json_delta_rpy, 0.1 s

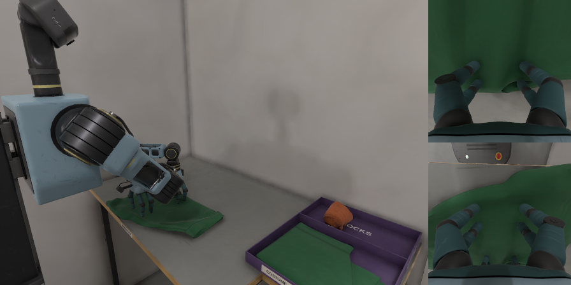R 322 130 39, -1 -1 -100, 1 100 -1, 65, tips 19 -40 131, 19 40 131, -19 40 131, -19 -40 131. L 493 130 25, 0 0 -100, 1 100 0, 65, tips 19 40 131, 19 -41 131, -19 -40 131, -19 40 131. Base. Camera -84 -747 574, 66 70 -27, 72 -69 -3

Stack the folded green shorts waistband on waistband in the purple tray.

{}
